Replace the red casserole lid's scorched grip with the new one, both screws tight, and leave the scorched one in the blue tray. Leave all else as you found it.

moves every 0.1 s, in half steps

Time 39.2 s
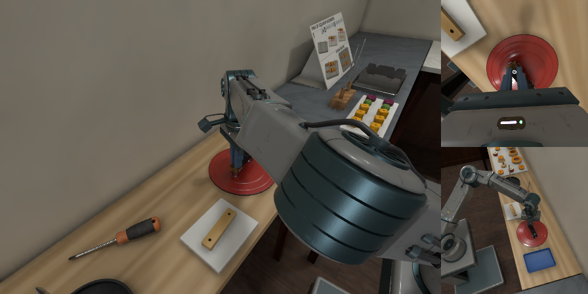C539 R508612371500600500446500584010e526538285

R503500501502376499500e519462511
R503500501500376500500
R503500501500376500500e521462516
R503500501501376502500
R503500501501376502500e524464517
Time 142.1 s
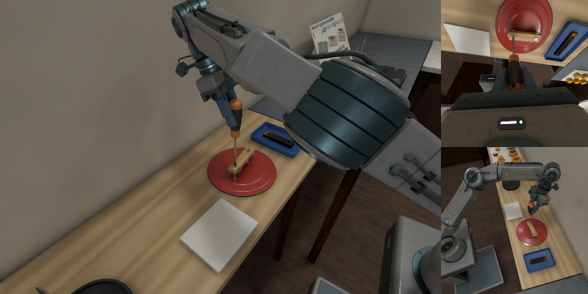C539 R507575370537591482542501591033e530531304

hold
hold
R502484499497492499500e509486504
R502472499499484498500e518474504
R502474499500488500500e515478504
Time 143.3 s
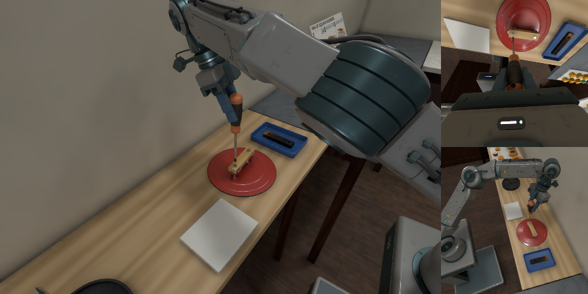C539 R507571369538591485537500593033e533527305

hold
hold
hold
R506494508500454500500
R512490514500410500500
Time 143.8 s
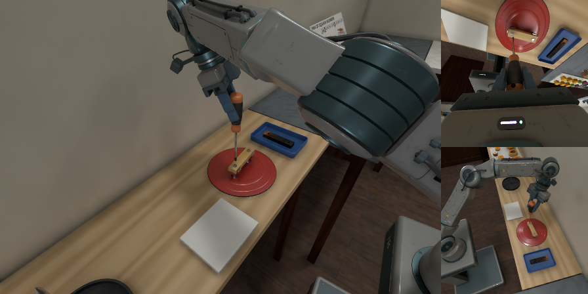C539 R507571371540591493517501599033e534525303

R515488517501390502500
R518494522501390502500
R518498527500390500500
R518502527500388500500
R518502527500388500500e581428466
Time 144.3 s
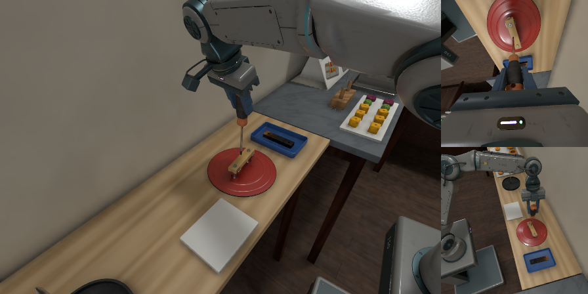C539 R511570376531592526434501575033e546510289

R517502525501388502500
R515502526501388502500
R515502526500388500500
R515500526500390500500
R514500524500392500500
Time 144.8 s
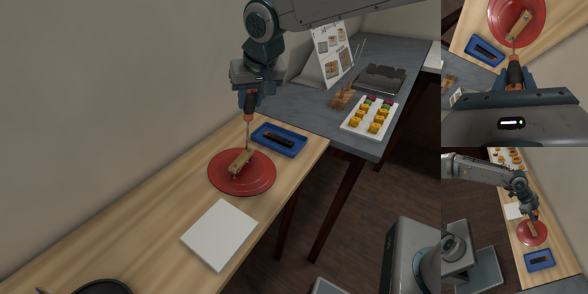C539 R516570383490592539403501475033e573493293

R513498521500398500500
R512498519500404500500
R507498514500430500500
R504498507500466500500
hold
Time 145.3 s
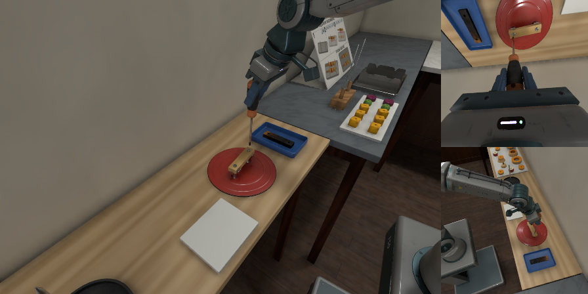C539 R518570387471592526434500425033e585489303

hold
R500502500
R499512498501500502500
R498522496
R501526497
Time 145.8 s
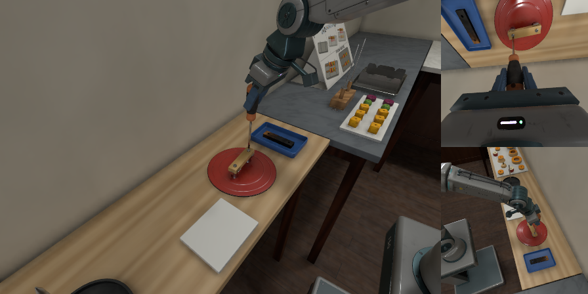C539 R518572386470592527434500425033e585489303

R500522500500506500500
R500512500500538500500
R500510500497574499500e456512466
R500512500497598499500e425524453
R502512499497610499500
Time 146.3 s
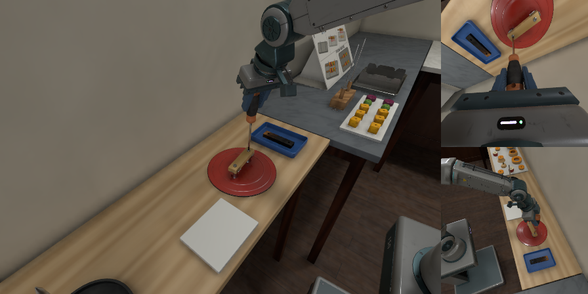C539 R518574386488591539405500470033e577491297

R502510499499616498500
R502508499499618498500
R502506499499618498500
R502506499500618500500
R503504501500620500500
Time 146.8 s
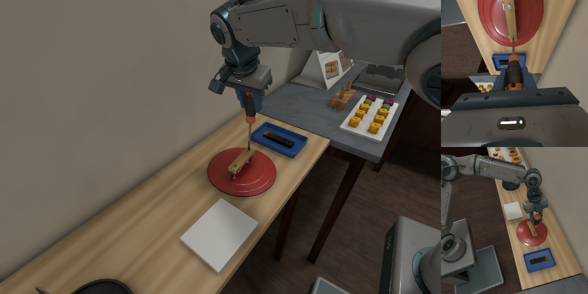C539 R518575386527592528426500567033e548508292

R502504499502620499500
R502504499503590496500
R502504499503544496500
hold
R504504500502506499500
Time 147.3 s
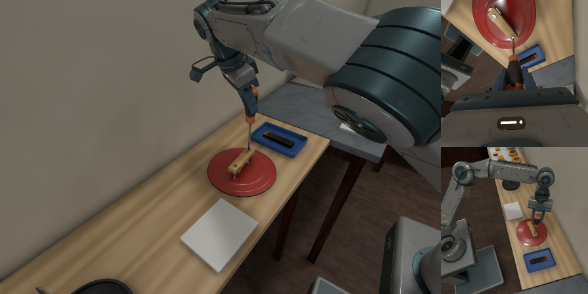C539 R518575386537592513467500594033e538519300

hold
R503496501500500500500
R503482501502490499500
R503476501502486499500
hold
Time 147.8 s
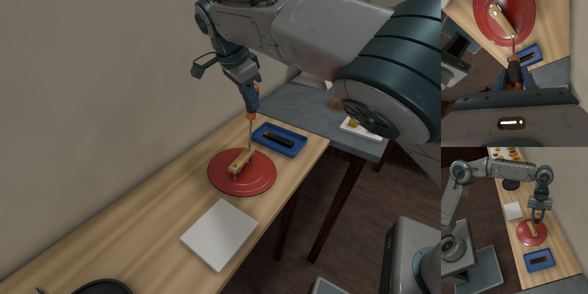C539 R518572386536592516461500592033e539518299

R500496500
hold
hold
hold
R487476488496500509500e508492498
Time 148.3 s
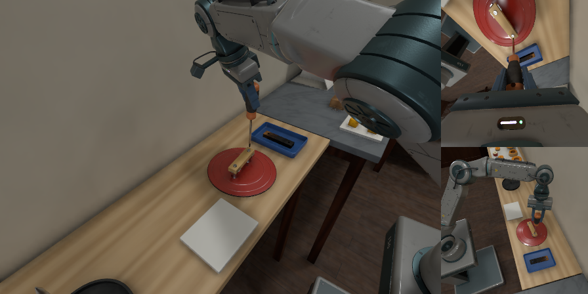C539 R518572386536592515461500592033e539517299

R473456473491500518500
R458462456486500530500
R447488448483500538500
R441506444482500540500
R439514441482500540500
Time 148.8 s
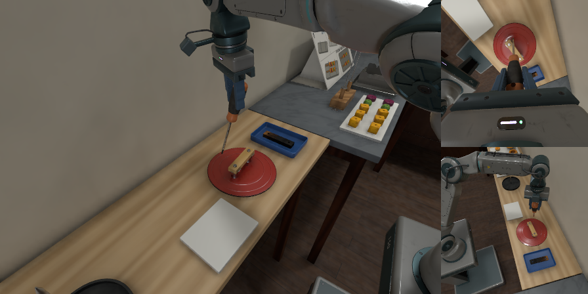C539 R507566375511599504461500592033e547510297

R437520442482500540500
R435524441481500543500
R435528441481500543500
R432532440483498542500e521484487
R429536437482498540500
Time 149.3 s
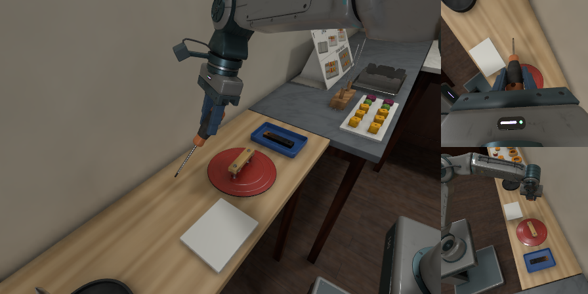C539 R490573360474596488460500592033e554503294

R426538436482500540500
R423542436483500542500
R420544435483500542500
R415548433483500542500e482512504
R412550432481500543500e469524504
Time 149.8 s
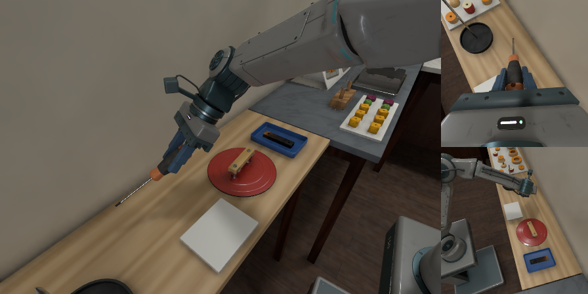C539 R466586341439574473460500592032e554503294

R407556430483500542500
R408562432482500540500
R422580443483500538500
R441598458486500534500e428574516
R466602477492500524500e431578514
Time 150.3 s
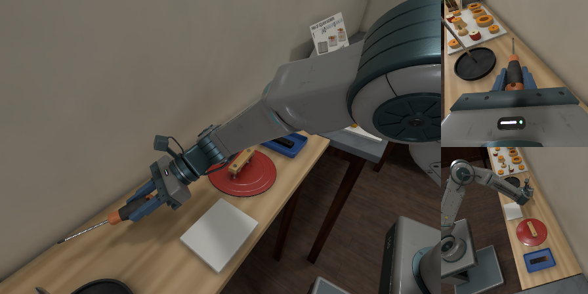C539 R448603327420548465460501592032e540516297

R487592491496500513500e446568513
R499556498
R501522502
hold
hold
